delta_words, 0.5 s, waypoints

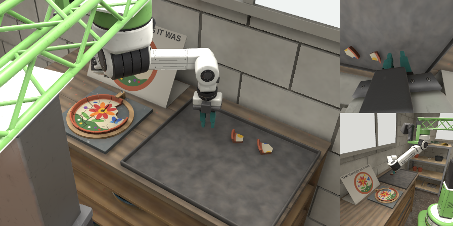R 144 1022 1195, 8 100 -2, -98 8 20, 22. Base. Camera 1970, 0 63 77, 100 -1 0

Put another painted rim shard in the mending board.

R right 161 down 25 near 36 tipnear 1 ccw 10 tipright 12
